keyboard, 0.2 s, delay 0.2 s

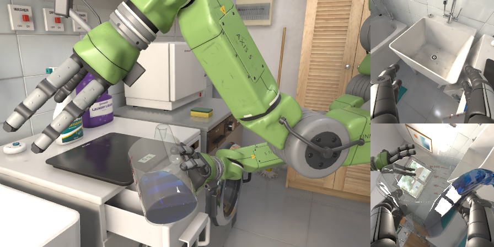R -41 274 518, -63 -21 -74, -52 83 21, 113, tips 18 -67 148, 18 62 149, -18 57 147, -18 -61 147. L -182 103 381, -70 71 -4, -7 0 100, 126, tips 18 74 147, 18 -74 147, -18 -74 147, -18 74 147. Camera 1211, 0 29 96, 100 0 0

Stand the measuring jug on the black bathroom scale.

R> f2 s1 i4 j1 x15 thumb 0 -1 -1 index 0 1 -1 middle 0 -1 -1
